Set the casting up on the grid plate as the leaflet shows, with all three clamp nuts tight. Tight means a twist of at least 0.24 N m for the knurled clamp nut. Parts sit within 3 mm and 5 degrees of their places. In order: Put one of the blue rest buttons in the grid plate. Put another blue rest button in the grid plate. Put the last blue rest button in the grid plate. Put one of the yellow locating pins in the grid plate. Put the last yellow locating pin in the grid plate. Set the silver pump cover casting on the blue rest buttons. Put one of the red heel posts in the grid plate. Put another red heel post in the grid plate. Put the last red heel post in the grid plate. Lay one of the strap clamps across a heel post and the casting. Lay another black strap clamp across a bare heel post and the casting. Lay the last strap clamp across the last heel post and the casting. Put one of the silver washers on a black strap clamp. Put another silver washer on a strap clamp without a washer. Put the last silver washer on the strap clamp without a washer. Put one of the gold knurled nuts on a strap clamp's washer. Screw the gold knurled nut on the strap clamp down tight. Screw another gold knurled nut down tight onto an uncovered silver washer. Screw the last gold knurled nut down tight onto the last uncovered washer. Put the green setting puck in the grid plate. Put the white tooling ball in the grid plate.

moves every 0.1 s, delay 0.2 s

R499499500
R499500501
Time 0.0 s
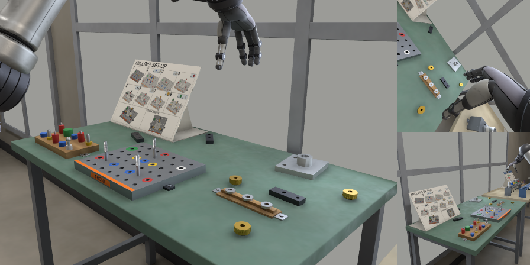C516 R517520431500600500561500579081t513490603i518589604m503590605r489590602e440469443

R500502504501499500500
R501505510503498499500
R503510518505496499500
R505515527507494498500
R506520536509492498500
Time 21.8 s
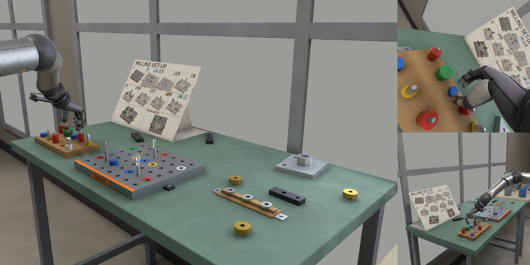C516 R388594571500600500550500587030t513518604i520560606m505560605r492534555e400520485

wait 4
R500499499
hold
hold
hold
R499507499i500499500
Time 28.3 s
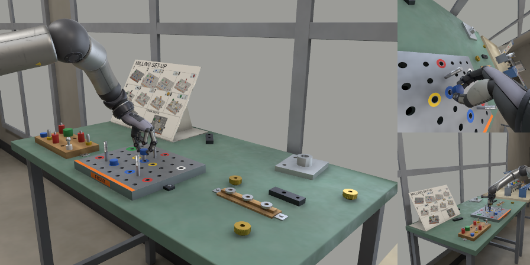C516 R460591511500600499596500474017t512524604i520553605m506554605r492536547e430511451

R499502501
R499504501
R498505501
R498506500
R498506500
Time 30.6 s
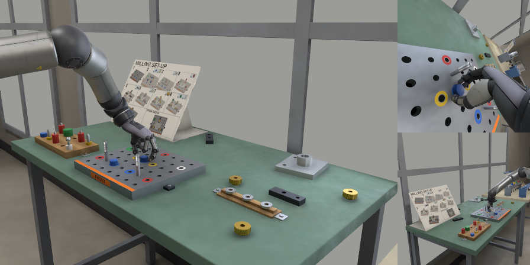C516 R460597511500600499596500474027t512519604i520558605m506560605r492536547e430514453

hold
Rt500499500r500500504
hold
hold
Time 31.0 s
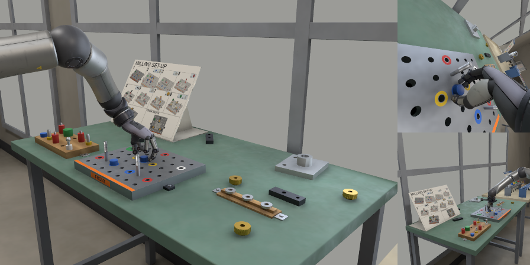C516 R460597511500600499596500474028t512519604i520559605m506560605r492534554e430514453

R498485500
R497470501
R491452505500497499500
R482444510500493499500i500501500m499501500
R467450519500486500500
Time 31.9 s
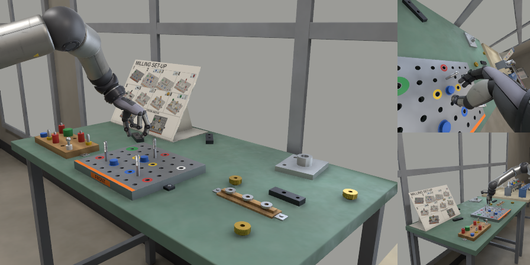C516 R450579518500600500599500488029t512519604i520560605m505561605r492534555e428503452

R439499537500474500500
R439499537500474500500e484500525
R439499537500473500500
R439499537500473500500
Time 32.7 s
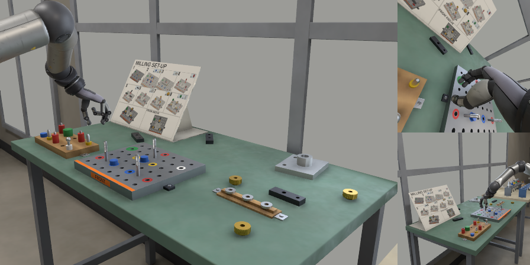C516 R413577541501600500590499544029t512519604i520560605m506561605r492534555e416501468

R439499537500473500500
R439499537500473500500
R439499537501473500500
R439500537501474501500
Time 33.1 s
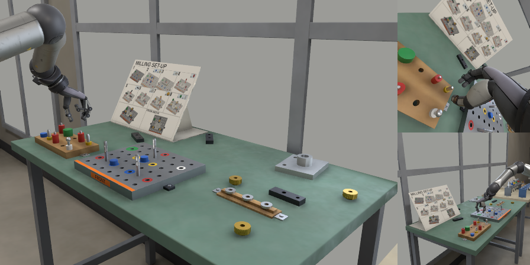C516 R395577553500600500574500567029t512519604i520560605m506561605r492534555e408503476

R439500537501474501500
R439503537501474500500
R441508536501474500500
R448523531501477500500
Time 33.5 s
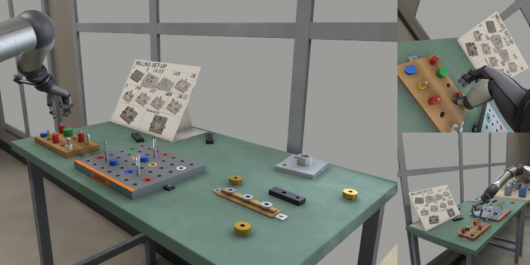C516 R376577565500600500552500585029t512519604i520560605m506561605r492534555e398508484

R458538525501481500500
R472545516
R485542508501494500500
R494528503
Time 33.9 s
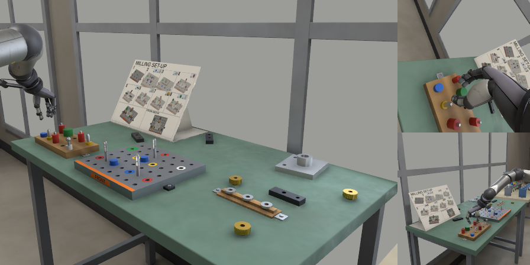C516 R361584575500600500530500595029t512519604i520560605m506561605r492534555e387518490

R498515500
hold
R500501499500500500500
hold
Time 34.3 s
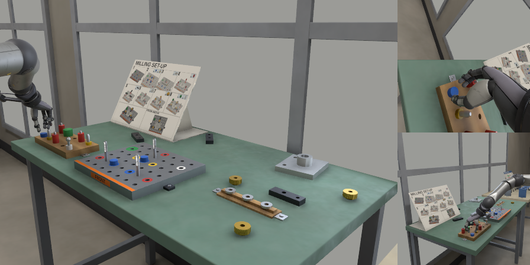C516 R358594576500600500527500596029t512519604i520560605m506561605r492534555e385523491

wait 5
R501499499
hold
hold
hold
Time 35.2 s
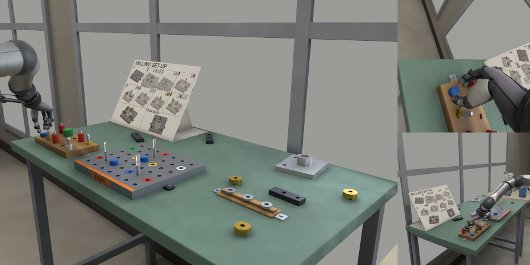C516 R358594576500600500527500596029t512519604i520560605m506561605r492534555e385523490

hold
R499505500
R499509500i500499500
R499513499t501504499i500497499m500497499
R499512499t501501500i500498500m500498500
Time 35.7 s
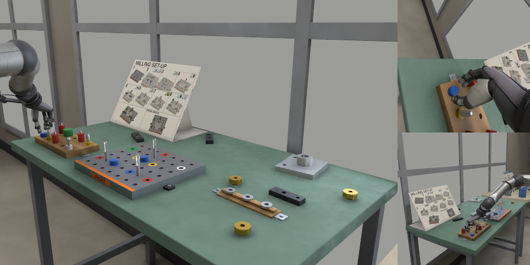C516 R359595576500600500527500596029t512519604i520560605m506561605r492534555e385524491

Rt501504500i499498500m500498500
R499504499t501509499i499496500m500496499r500500498
Rt500499500i500501500m499500500r500500501
Rt500501500i500497500m500497500r500500501
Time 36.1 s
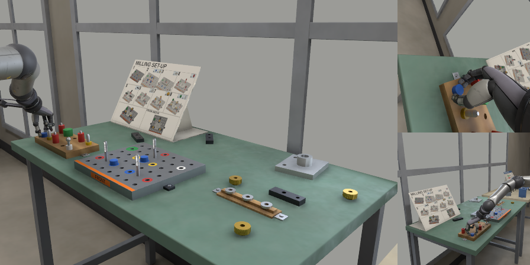C516 R358598576500600500527500596020t513524604i519557605m506557605r492534554e384526491

Rt499497501i501500500m500496501
hold
Ri500501500
Rt500505499i499497500m500499499r500500499
Rt501509498i499495499m500498498r500500497
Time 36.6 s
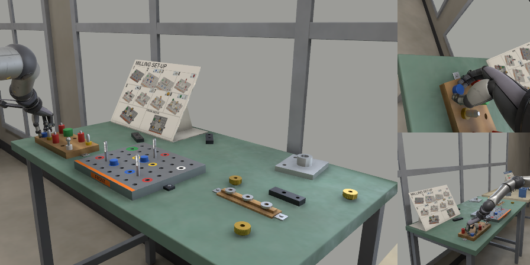C516 R358598576500600500527500596022t512521605i520557605m505554606r492534556e384526491

Rt501507498i500496499
Rt500507498i500496499m500496498
Rt500508498r500500498
Rt500509498i499495499m499495499r500500498
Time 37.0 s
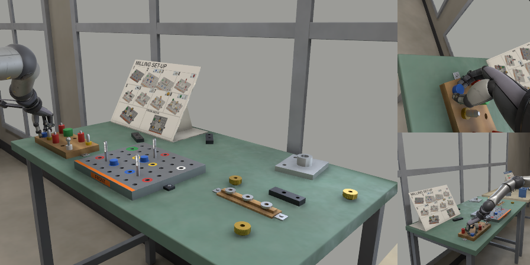C516 R358598576500600500527500596019t513523604i520555605m506554605r492534553e384526491

Rt501509498r500500498
Rr500500498
Rt501510498m500495498r500500498
R500498500r500500498
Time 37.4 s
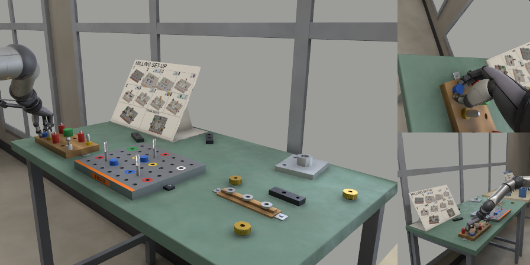C516 R358598576500600500527500596018t512524604i520554605m505554605r492534551e384526491

R500491500i499494499m500494498r500501498
R500482500t501511497
R500470499
R502460496t501512497r500501499
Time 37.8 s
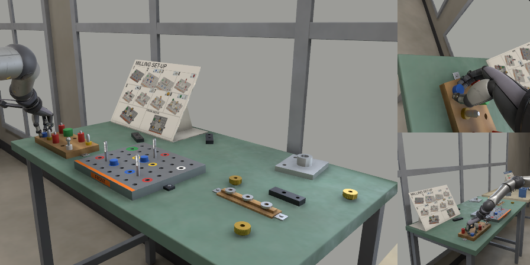C516 R358597576500600500527500596018t513524604i520554605m505554605r492534548e384525491

R509450490500501500500
R518445482500503500500i499494498e531462485
R530448471500505500500t501513496i499493497m500493497r500501499
R541457462500506500500
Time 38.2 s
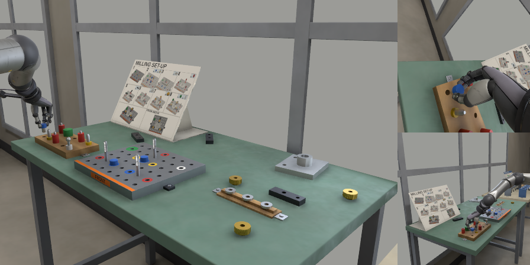C516 R360585575500600500528500596017t513524604i519554606m505554605r492536547e390515488

R548470455500507500500
R553482451500508500500
R555491449499509500500
R555496448499509500500
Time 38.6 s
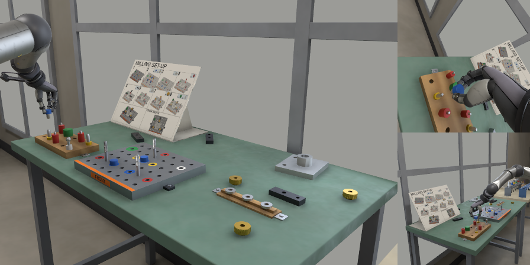C516 R372573564500600501534499594017t513524604i519553605m505553605r492536547e404504478

R556499448499509500500
R555500448499509500500
R556500448499509500500e539496447
R555500448499509500500e536500445
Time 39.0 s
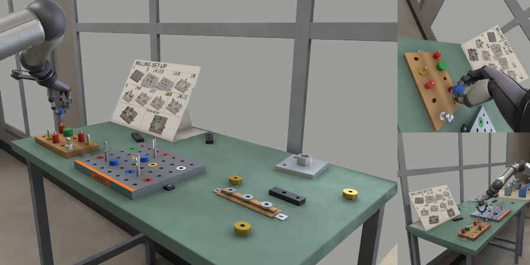C516 R389571548500600501542499591017t513524604i519553605m505553605r492536547e418499464

R555500448499509500500
R555499449500509500500
R554500449500509500500
R554500449500509500500
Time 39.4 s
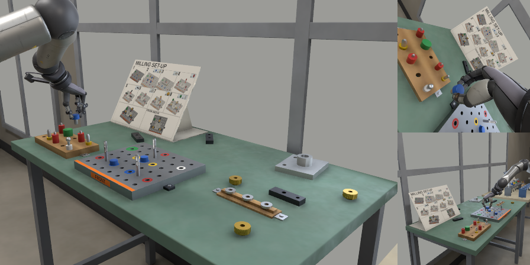C516 R407571532500600501551499586017t513524604i519553605m505553605r492536547e429499446

R554500449499509500500
R554500449499509500500t500514496m500494498e514521434
R554501449499509500500
R554504449500509500500
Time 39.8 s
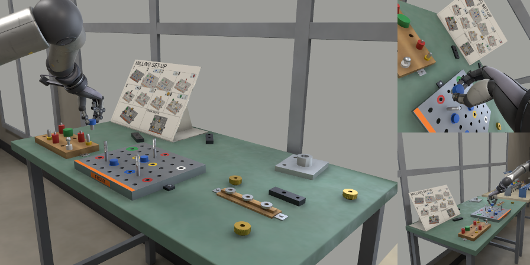C516 R424571516500600501559499581017t513524604i519553605m505553605r492536547e434502426

R553511450500509500500
R550520453500508500500
R543534460499507499500
R534545469499505499500
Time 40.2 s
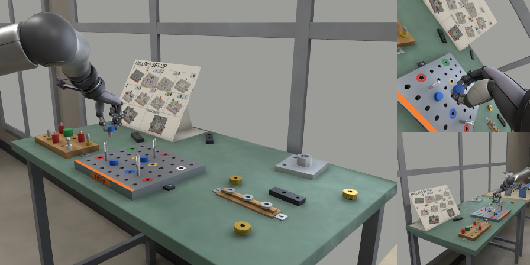C516 R441573500499600501567499575017t512524604i519553605m505554605r492536547e435513407

R521547480
R511542489500502500500
R503528495500501500500
hold
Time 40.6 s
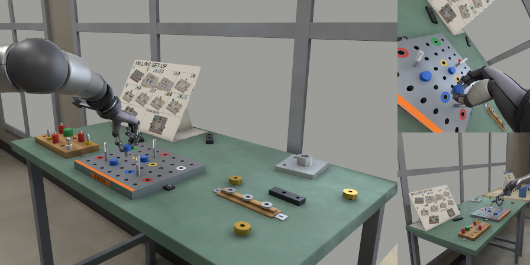C516 R452586491500600501570500571017t512524604i519553605m505554605r492536547e435520401

R499505500
hold
hold
hold
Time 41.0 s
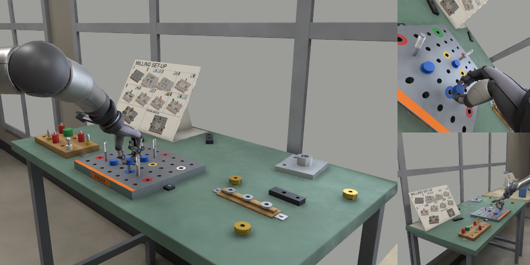C516 R453591490500600501571500571017t512524604i519553605m505554605r492536547e435520402

hold
hold
R499499501
hold
hold
R499499501
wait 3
R499501500
R499503499
R499505499
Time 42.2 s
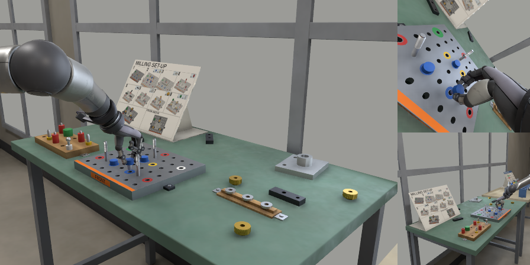C516 R453592490500600501571500571017t512524604i519553605m505554605r492536547e435519403

R499506500
R499506501
R498507501
R498507501
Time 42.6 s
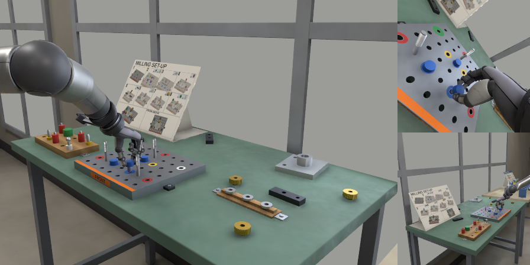C516 R452593490500600501571500571017t512524604i519553605m505554605r492536547e435519404

R498507500
R499507500
R499507500
R499506500
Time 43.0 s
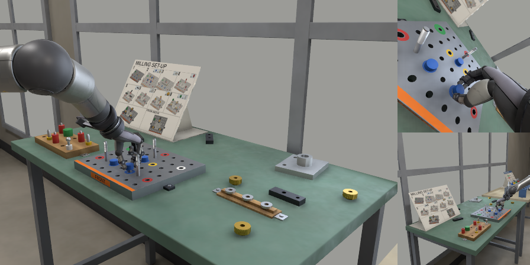C516 R452596490500600501571500570017t512524604i519553605m505554605r492536547e436519405

hold
hold
R499500500
Rt502514496
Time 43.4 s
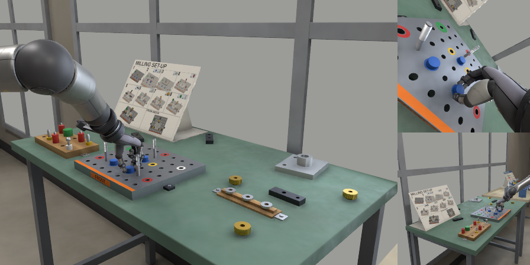C516 R452597490500600501571500571017t512524604i519553605m505554605r492536547e436519406

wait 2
Rt501508498i500496499m500496499
Rt500501500i500499500m500499500
Rt500499500i500501500m500501500
Rt500497500i500503500m500503500
Rt500496500i500504500m500504500
hold
Rt500498500m500503500r500499502
Ri500501500r500498505
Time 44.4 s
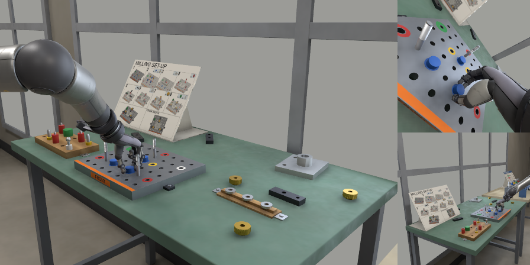C516 R452598490500600501571500571025t512520604i520558605m505558606r492536547e436519406

Rt501500500i500501500r500497505
Rr500498505
Rr500500504
Rr500500503
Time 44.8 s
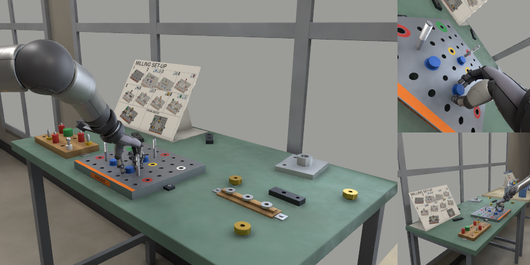C516 R452598490500600501571500571028t512519604i520559605m505559606r492533552e436519406

Rr500500502
hold
Rr500500501
R499494501
R498481503
R493467509
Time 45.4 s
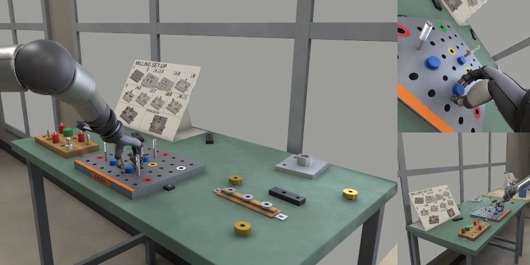C516 R452597490500600501571500571028t512519604i520559605m505559606r492534555e436519406

R485454519
R476452530t500501500m500499500e501478521
R467458542t501506499i500498500m500497499r500500499e502471540
R461470551t500501500i500501500m500499500r499500500e500468556
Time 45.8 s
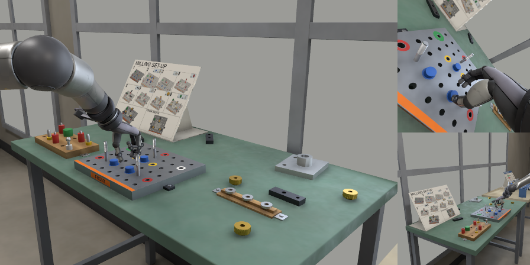C516 R449586494500600501571499570027t512519604i520559605m505559606r492534556e436516407

R456482556t500506499i500498500m500497499r500500499e497470567
R454490559t500501500m500498500r500500501e492475572
R452495560500500500500t500503500r501500500e487482574
R452498561t500499500
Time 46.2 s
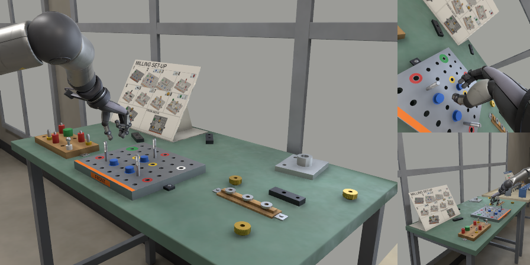C516 R437578511500600500571500570021t513524604i520558605m505556605r492534555e436506425

R452500561t500502500i500499500m500499500
R453501561t500499500i500499500m501500500
R453502560t500503500i500499500m500498500r499500500
R454506559t500498500m500501500
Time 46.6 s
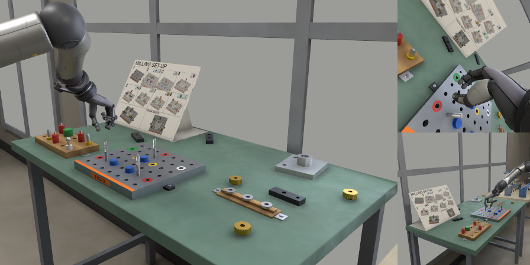C516 R423578530500600500571500570019t513525604i520556605m505555605r492534555e429503448

R454512557
R460519549m500501500
R471525534
R483524520
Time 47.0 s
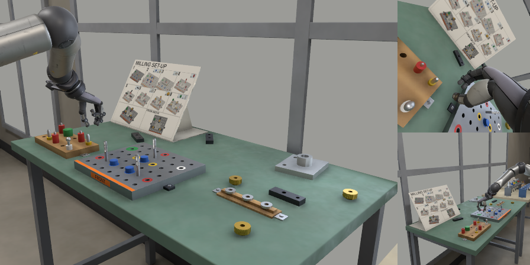C516 R410581548500600499571500570020t513523604i520556605m505556605r491534555e418505467

R492517508
hold
hold
hold
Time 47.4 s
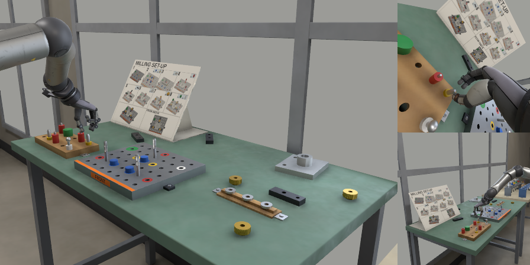C516 R406588553500600500571500570021t513523604i520556605m505556605r491534555e414510473

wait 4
R499499499
hold
hold
R499507499e501507501
R499515499e501513503
R499522499e500515504
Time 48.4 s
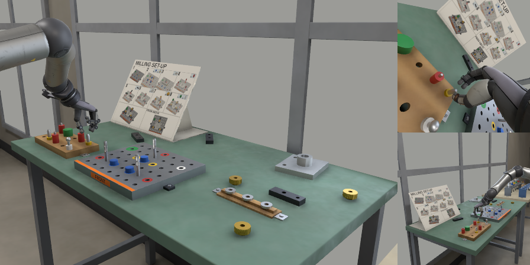C516 R406588553500600500571500570021t513523604i520556605m505556605r491534555e414510473

R499522500
R499516499
hold
hold
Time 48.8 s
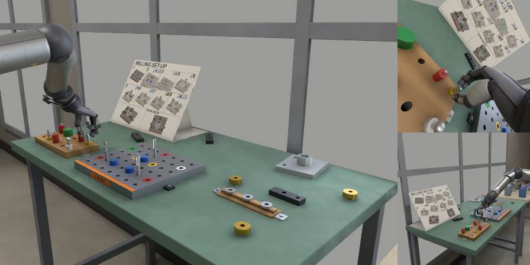C516 R406594553500600500571500570021t513523604i520556605m505556605r491534555e414514474

Rt500503500i500497500m500496500
Rt500504500i500496500
Ri500496500m500496500
Rt500503500i500496500m500495500
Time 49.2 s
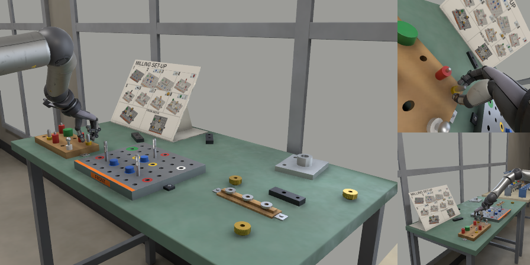C516 R406596553500600500571500570018t513524604i520555605m505554605r491534555e414515474

R499499500t500503500i500496500
Ri500496500m500495500
Rt500503500i500495500m500495500
Rt500503500i500495500m500495500
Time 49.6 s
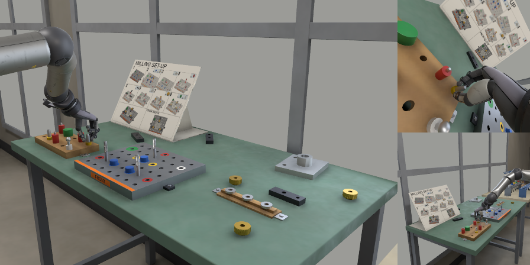C516 R406596553500600500571500570009t513528604i520550605m505549605r491534555e414515474

Rt500501500i500499500m500499500
Rt500505498i499499499m500498498r500500499
Rt501509497i499497498m500496497r500500497
Rt501511497i499495498
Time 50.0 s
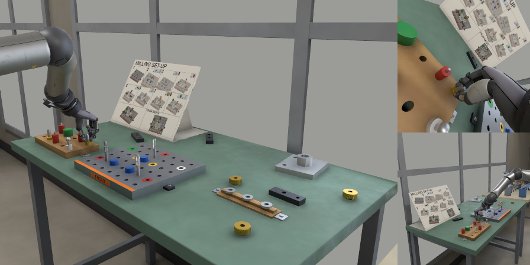C516 R406596553500600500571500570007t513528605i520547606m505547606r491534555e414515474

Rt501510497i499494498m499494497
Rr500500498
Rr500500498
Rm500495498r500500498
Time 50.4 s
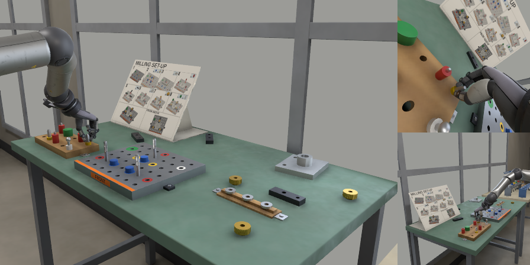C516 R406596553500600500571500570005t513530604i520547605m505547605r491534552e414515474

Rr500500498
hold
Rr500501498
R499498499
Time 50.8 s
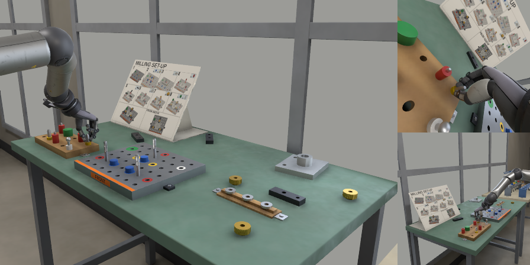C516 R406596553500600500571500570004t513530604i520548605m505546605r491534550e414515474

R499491500
R499483499r500501499
R502472498
R507465494
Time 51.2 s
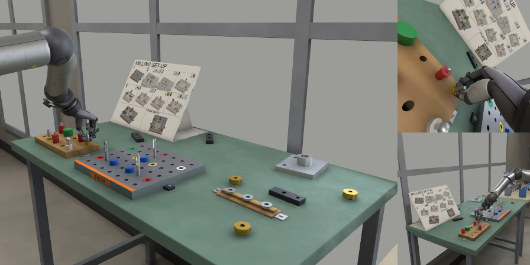C516 R406594553500600500571500570004t513530604i520548605m505546605r491535548e414514474

R520463484
R534466473
R547475464
R554483459e533490450
